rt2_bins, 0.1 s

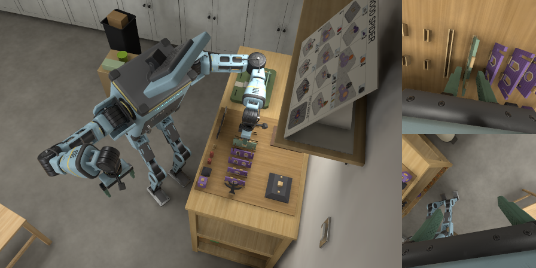R 355 -431 386, 0 0 -100, 0 -100 0, 110. L 461 253 103, 0 -1 -100, 49 -87 1, 31. Base. Camera 1019 -601 1634, -41 38 -83, 69 72 -1

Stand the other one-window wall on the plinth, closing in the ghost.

0 128 128 128 128 128 128 0 128 128 121 128 128 128 184 128 128 128
